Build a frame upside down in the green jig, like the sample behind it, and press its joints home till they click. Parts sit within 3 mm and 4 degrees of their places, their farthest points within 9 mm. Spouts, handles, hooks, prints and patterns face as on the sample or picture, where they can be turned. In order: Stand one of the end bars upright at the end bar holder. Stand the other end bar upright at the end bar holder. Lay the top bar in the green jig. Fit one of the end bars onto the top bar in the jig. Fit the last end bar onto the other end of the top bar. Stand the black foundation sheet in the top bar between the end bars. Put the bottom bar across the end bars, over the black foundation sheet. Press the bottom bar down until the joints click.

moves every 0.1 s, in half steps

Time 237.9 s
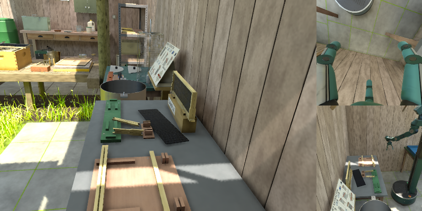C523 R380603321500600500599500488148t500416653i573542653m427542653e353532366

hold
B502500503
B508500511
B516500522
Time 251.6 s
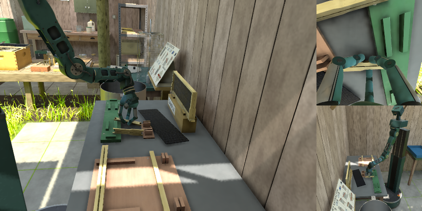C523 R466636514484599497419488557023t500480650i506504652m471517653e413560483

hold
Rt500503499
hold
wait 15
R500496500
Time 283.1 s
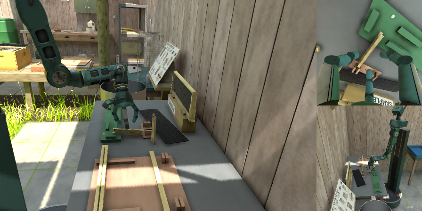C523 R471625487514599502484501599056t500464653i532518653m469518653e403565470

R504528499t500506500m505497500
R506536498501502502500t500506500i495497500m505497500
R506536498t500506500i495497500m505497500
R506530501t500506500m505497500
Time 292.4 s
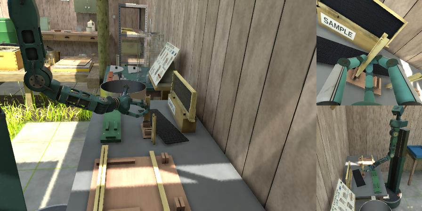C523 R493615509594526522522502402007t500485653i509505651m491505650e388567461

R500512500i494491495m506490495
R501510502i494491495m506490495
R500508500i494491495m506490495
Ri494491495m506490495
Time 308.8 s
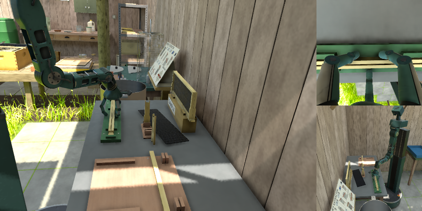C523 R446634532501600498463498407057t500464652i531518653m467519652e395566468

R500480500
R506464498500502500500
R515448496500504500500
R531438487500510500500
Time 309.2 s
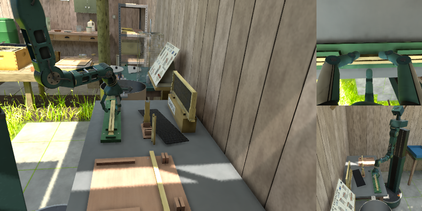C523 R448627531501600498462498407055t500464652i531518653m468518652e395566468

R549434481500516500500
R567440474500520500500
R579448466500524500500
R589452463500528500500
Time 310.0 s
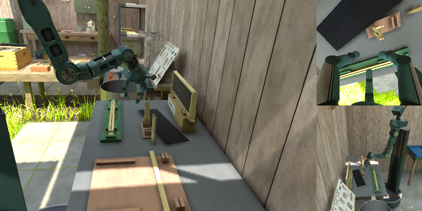C523 R480603518500600499432500427055t500464652i531518653m468518652e412562474

R573460469500522500500
R555470476500518500500
R537480485500512500500
R519490492
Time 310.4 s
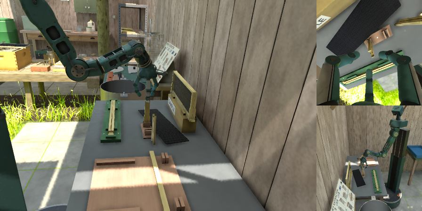C523 R493597512499600500423500436055t500464652i531518653m468518652e421558475

hold
hold
R498500501
hold
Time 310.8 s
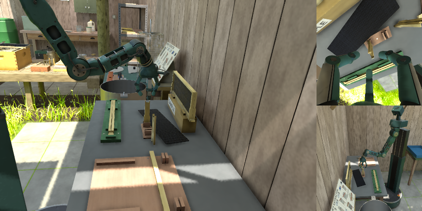C523 R494596512500600500423500437055t500464652i531518653m468518652e422558476

hold
R500508500500502500500t500503500i497498500m502499500
R498518501t500505500i495497500m504498500
R498536501502500499500t500505500
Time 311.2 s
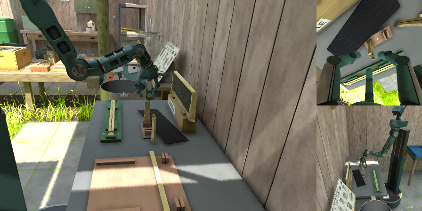C523 R494599512500600500422500437048t500468652i528516653m471517652e422558475

R498554501500500497500t500505500i495497500m504498500
R500568500t500505500i495497500m504498500
R500574500t500505500i495497500m504498500
R500576500t500505500i495497500m504498500
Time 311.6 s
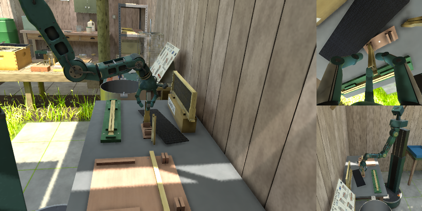C523 R493614512500600500422500437037t500474652i522513653m475515652e419559475

R500572500t500505500i495497500m504498500
R500556500t500505500i495497500m504498500
R500540500t500505500i495497500m504498500
R500524500t500505500i495497500m504498500
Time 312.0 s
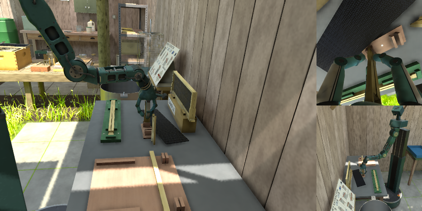C523 R493625512501600500422500437025t500480652i516509653m479512652e419559475

R500514500t500505500i495497500m504498500
Rt500505500i499499499m504498500
Rt500505500i500500499m504498500
Rt500505500m504498500
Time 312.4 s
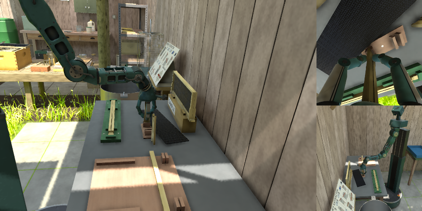C523 R494626512501600500422501437017t500487652i515509653m484509652e419559475

Rt500505500m504498500
Rt500505500m504498500
Rt500505500m504498500
Rt500506500m504498500
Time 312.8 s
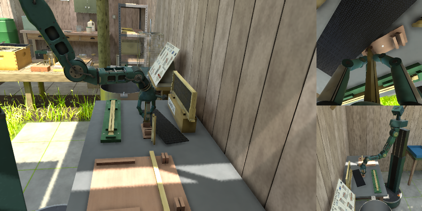C523 R494626512501600500422501437012t500491653i516509653m487507652e419559475

R500498500t500500499m504498500
R500490500m504498500
R500480500m504498500
R500466500m504497500
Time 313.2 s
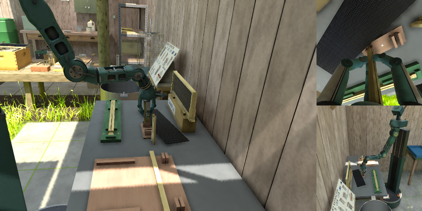C523 R493623512501600500422501437009t500491652i517510653m492505653e419560475

R500456500m505497500
R500460500t500510495i486492493m513493492
R500472500t500520488i474485483m524486480
R500486500t500527481i465480472m532482468
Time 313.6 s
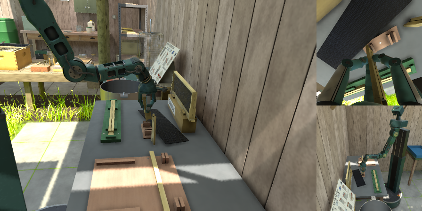C523 R493616512501600500422501437003t500493651i514508652m495503652e419560474

hold
hold
R493496495500500503500
R481490487
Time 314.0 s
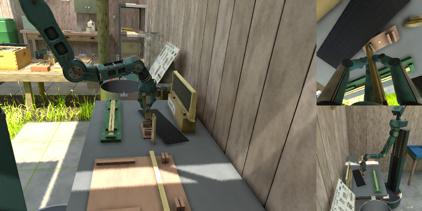C523 R492615511500600500422500437002t500494651i514508652m495503651e419560474

R464482475499502506500
R450478464499502508500
R436476454499502511500
R428478448497502513500
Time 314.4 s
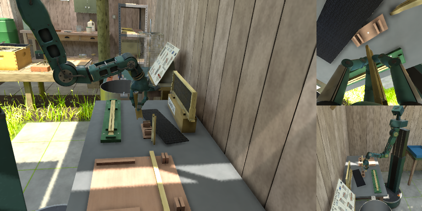C523 R481610503494600500421495439002t500494651i514508652m495503651e411563470

R424486446496502514500
R423496444496502514500
R423508444497502513500
R424516446497502513500
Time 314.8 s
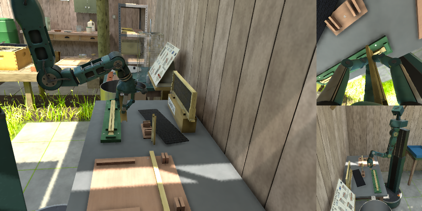C523 R464610491485599498421487440002t500494651i514508652m495503651e398566464

R433524454497500513500
R445530462498500510500
R466532474498502507500
R480528485498500504500
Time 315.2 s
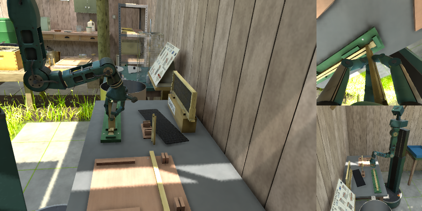C523 R453616484479598497422481441002t500494651i514508652m495503651e388567461

R492522494
R499514498498500501500
hold
hold
Rm530483470
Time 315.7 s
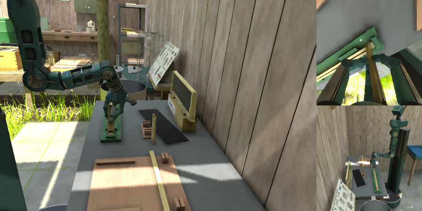C523 R453619483478597496422480441002t500494651i514508651m495503651e388567461

hold
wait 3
R500502500
R500504500
R500508500
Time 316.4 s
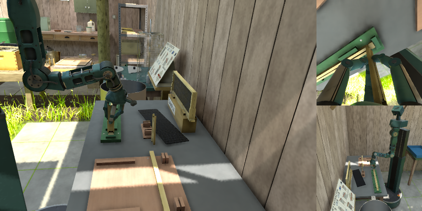C523 R453619483478597496422480441002t500494651i514508651m495503651e388567461

R500510500502500499500
R500514500
R498518501
R498520501
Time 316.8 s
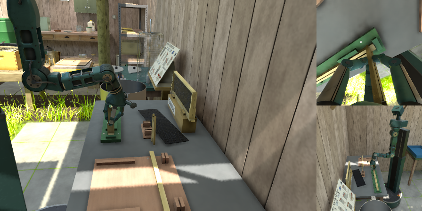C523 R453622483479598497422481441002t500494650i514508651m495503651e387567460

R497520500
R496526498
R494532499i468481474m530483471
hold
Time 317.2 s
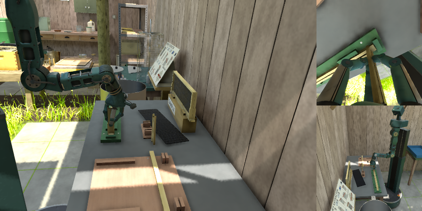C523 R453623483480598497422482441001t500494650i514508650m495503650e387566460

Ri468481476
R497518500
R497506500
R500500500
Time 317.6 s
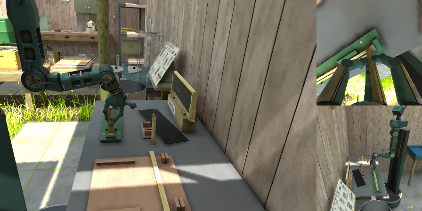C523 R453623483479598496422481441002t500494650i514508650m495503650e387567460

R500496500i468481475
hold
hold
hold
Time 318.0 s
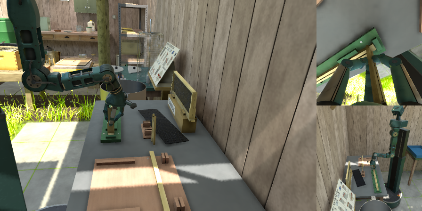C523 R453622483479598496422481441002t500494650i514508651m495503650e387567460

hold
hold
hold
hold
R500498500
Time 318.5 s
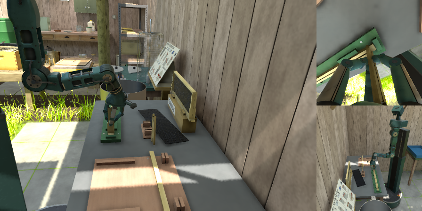C523 R453622483479598496422481441002t500494650i514508651m495503650e387567460

R500496500
hold
R500498500
R500498500
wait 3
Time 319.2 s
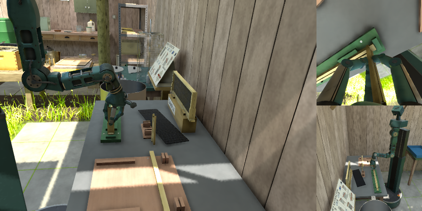C523 R453622483479598496422481441002t500494650i514508651m495503650e387567460

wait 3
R500504500t500520486i471483479m526485476
R500506500t500503495i486492491m509495491
Rt500483501i506503500m486508500
R500502500t500481502i513508502m478513502
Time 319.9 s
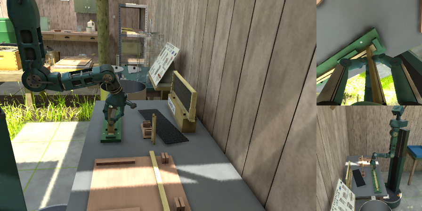C523 R453622483479598496422481441006t500490649i515509650m493504649e387567460

Rt500476503i515508502m476514503
Rt500486502i511506502m484509502
Rt500494501i504502501m495503501
R500498500t500497500i502501500m498501500
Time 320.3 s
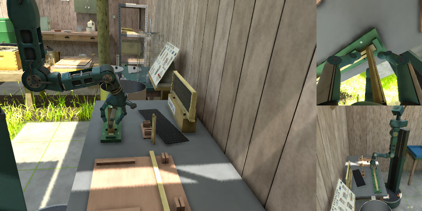C523 R453623483479598496422481441048t500468652i528516652m471517652e387567460

R500488500t500496500i503502500m498501500
R498474501
R500452500m498501500
R500432500
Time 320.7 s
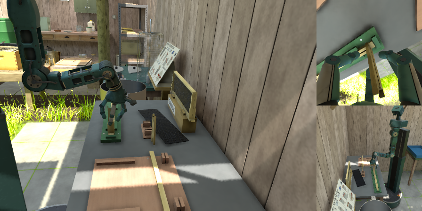C523 R453617483479598497422481441054t500464652i531518653m470518652e387567460

R503414500
R507406499
R522416495499504498500
R541432490499508496500
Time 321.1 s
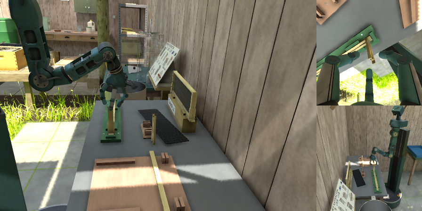C523 R455598483480598497421482441055t500464652i531518653m469518652e394566462

R563454485501512494500
R583474481501514492500
R596486478500516487500
R599488476500516484500
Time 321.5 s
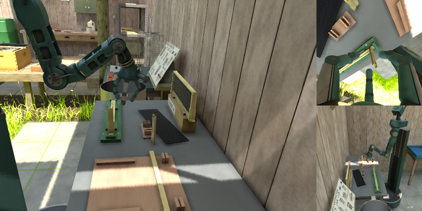C523 R469591480485599499415486448055t500464652i531518653m469518652e408564463

R601490474500516484500
R599490476500518484500
R589492479500516487500
R577492483501512489500
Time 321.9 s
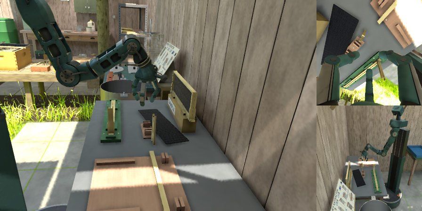C523 R493589474496600500408496461055t500464652i531518653m469518652e420560463

R555494488501510492500
R533496493499506493500
R513498497
hold
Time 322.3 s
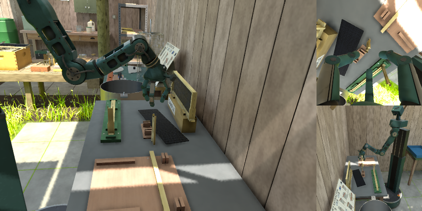C523 R502588472500600500406500465055t500464652i531518653m469518652e425558463

R500500500
hold
R500502500
R500512500e498512501
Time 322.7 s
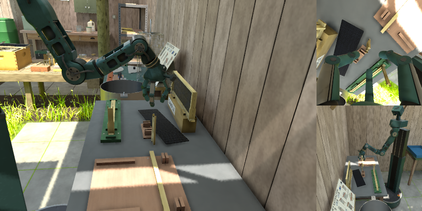C523 R502588472501600500406501465055t500464652i531518653m469518652e425558462

R500526500e500528500
R498538501e500540500
R498540501e500542500
R500534500e500536500
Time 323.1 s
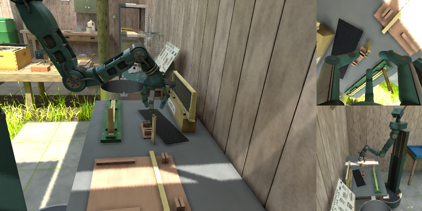C523 R501597472501600500406501465055t500464652i531518653m469518652e425566463

R500520500e500522500
hold
R500500500
hold
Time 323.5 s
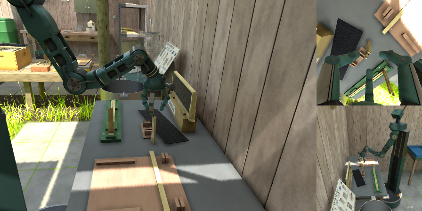C523 R502598472501600500406501465055t500464652i531518653m469518652e425568463

hold
R500508500t500504500i496498500m503498500
R500518500500502500500t500505500m504498500
R498536501t500505500i496497500m504498500
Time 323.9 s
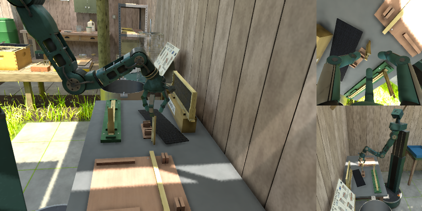C523 R502601472501600500406501466048t500468652i528516653m472516652e424569462

R498554501t500505500i496497500m504498500
R498568501t500505500i496497500m504498500
R499576498t500505500i496497500m504498500
R500576500t500505500i496497500m504498500
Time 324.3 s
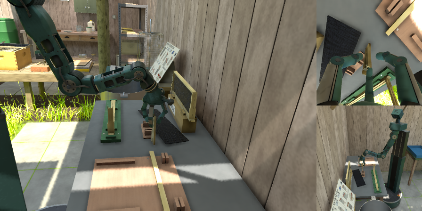C523 R501616472500600500406500466037t500474652i524514653m476514652e420570462

R500570500t500505500i496497500m504498500
R500556500t500505500i495497500m504498500
R499542498t500505500i495497500m504498500
R500526500t500505500i495497500m504498500
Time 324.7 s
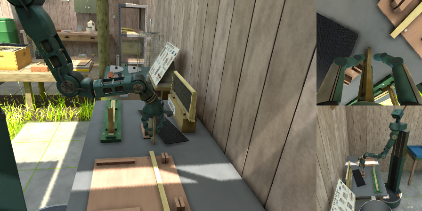C523 R501627472500600500406500466026t500480652i518510653m480511652e419571462

R500512500t500505500i495497500m504498500
R500504500t500505500i495497500m504498500
Rt500505500i495497500m504498500
Rt500505500i495497500m504498500
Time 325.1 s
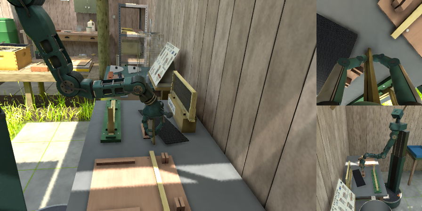C523 R501628472501600500406501466016t500485653i513508653m484509653e418571462

Rt500501500i498499499m501499500
Rt500511494i485492491m514492492
Rt500522486i473485479m526485481
Rt500529480i467481471m532481473
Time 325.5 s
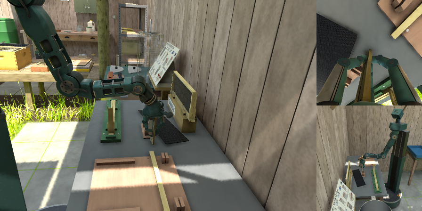C523 R501628472501600500406501466005t500485653i507504650m492504648e418571462

R500498500t500530480i471483475m525485480
R500490500t500530480i476485479m520488484
R500480500i477485480m519488485
R500466500i477484480m519487485
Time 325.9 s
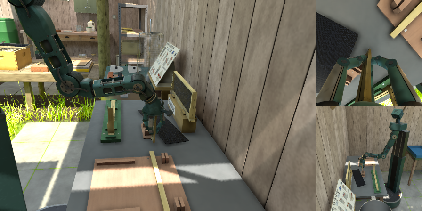C523 R501625472501600500406501466003t500484653i506503649m494504648e418571462

R500454500t500531480i477484480m518487485
R500460500i478484480m518487485
R500474500i478483480m518486486
R500486500i478483480m517486486
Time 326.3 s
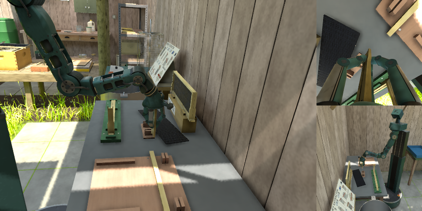C523 R501618472501600500406501466003t500484653i506503649m494504648e419571462

Rt500531479i479482480m517486486
Ri479482480m516485486
Ri479481480m516485486
R500500503t500532479i480481480m516485486
R495496509500496500500t500532478i480481480m515485486
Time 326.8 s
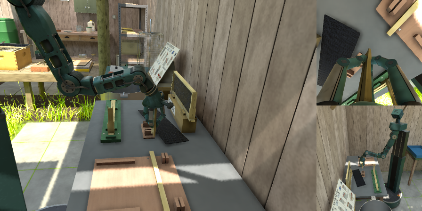C523 R501617472501600500406501466003t500484653i506503649m494504648e419571462

R487490521502492499500i480481480m515485486
R476484540502484499500i480480480m514485487
R466478559500478500500i481480481m514485488
R456472575500472500500i481480481m513485488
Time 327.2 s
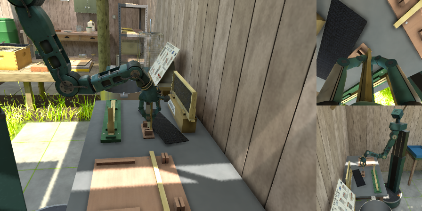C523 R495613482501600501411501454003t500484652i506503649m494504648e416572464

R449470586500468500500i481480481m513484488
R446472588500466500500t500533477i482480481m512484488
R446474588501468502500i482479481m512484489
R446478591501468502500i482479481m511484489
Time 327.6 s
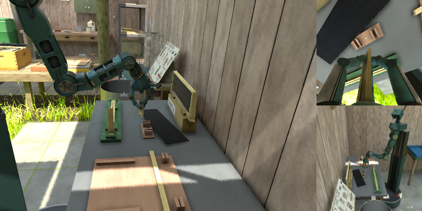C523 R484607501501600501426502433003t500484652i506503649m494504648e412573468

R446482591501466502500i483479482m511484490
R446486591500466500500i483479482m510484490
R447488593500468500500t500533476i483479482m510484490
R445494594501468502500i484478482m509484490
